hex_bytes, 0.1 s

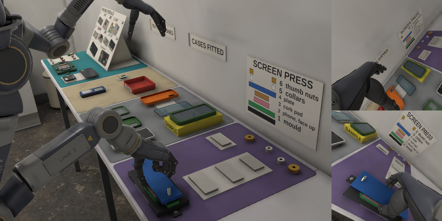R -77 568 764, 0 100 0, 90 0 44, 51, tips 15 13 124, 24 79 125, 6 79 125, -10 43 56, -22 42 51. L -94 298 1211, 0 100 -1, -99 0 -14, 96, tips 15 12 123, 21 -106 124, 4 -106 125, -13 -107 122, -28 -104 102. Base. Camera 610, -4 44 90, 100 9 0

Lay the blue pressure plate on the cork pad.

8008008008008008007457FF76280D80286880180186780D800800800800800800800800800800800800000800800800800800800800800800800800800800800800800800800
